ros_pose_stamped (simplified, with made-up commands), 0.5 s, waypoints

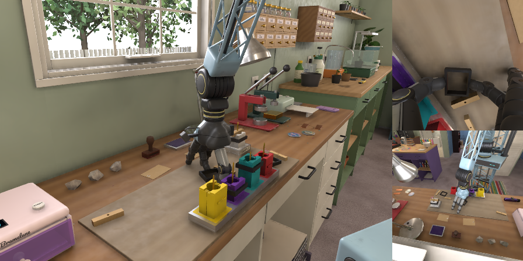R 695 97 20, 0 0 -100, 100 -2 0, 48, tips 0 -38 160, 30 113 166, 0 34 161, -30 113 166. Camera 32 463 415, 86 -40 -32, -42 -91 1
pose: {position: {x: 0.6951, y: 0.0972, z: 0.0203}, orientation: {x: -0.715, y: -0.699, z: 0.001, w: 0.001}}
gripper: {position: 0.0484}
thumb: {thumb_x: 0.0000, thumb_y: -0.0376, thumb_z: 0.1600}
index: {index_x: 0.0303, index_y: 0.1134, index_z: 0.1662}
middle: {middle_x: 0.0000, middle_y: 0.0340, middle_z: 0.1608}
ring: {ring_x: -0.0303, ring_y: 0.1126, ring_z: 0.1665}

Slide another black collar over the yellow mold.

pose: {position: {x: 0.6702, y: 0.1106, z: 0.0945}, orientation: {x: -0.689, y: -0.725, z: 0.004, w: -0.002}}
gripper: {position: 0.0336}
thumb: {thumb_x: 0.0000, thumb_y: -0.0317, thumb_z: 0.1580}
index: {index_x: 0.0303, index_y: 0.1036, index_z: 0.1721}
middle: {middle_x: 0.0000, middle_y: 0.0266, middle_z: 0.1581}
ring: {ring_x: -0.0303, ring_y: 0.0977, ring_z: 0.1752}
